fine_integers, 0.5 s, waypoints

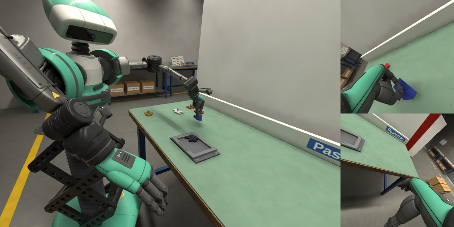R 369 -411 112, 0 0 -100, 100 0 0, 96, tips 15 -12 123, 21 106 124, 4 106 125, -13 107 122, -28 104 102. L 592 218 72, 0 1 -100, -56 -83 -1, 3, tips 15 -32 125, 16 -57 125, 7 -44 68, -10 -42 60, -22 -40 55. Base. Camera 448 -663 424, -3 93 -38, 100 4 3
36911,-41148,11170,-22191,-22201,52,9600,1494,-1203,12306,2112,10563,12424,394,10632,12533,-1255,10667,12163,-2816,10435,10223,59184,21810,7237,-29949,9247,-12,313,1531,-3236,12451,1598,-5683,12549,657,-4416,6779,-1016,-4164,6014,-2159,-4022,5473,0,0,0

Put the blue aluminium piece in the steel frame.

36895,-41185,11151,-22221,-22199,33,9600,1492,-1201,12307,2112,10562,12425,393,10631,12533,-1256,10666,12163,-2816,10434,10224,58827,8211,9157,-27049,15770,8,0,1641,-4159,12231,1727,-4882,12316,663,-4526,6382,-1016,-4302,5702,-2177,-4146,5152,39,-27,2
